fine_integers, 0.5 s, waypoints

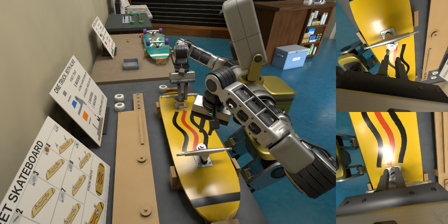R 315 -71 140, -3 25 -97, 99 11 0, 17. L 278 258 206, 3 -26 -97, 91 -40 14, 19. Base. Camera 432 802 645, -4 -83 -56, -100 6 -1
31502,-7101,13988,-19559,-21909,-2531,1719,27825,25793,20569,24390,15661,-1656,1878,0,0,0

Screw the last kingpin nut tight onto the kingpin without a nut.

31714,-8783,13555,-15388,-25381,-3035,1719,27795,25748,20599,24393,15704,-1652,1878,0,0,0
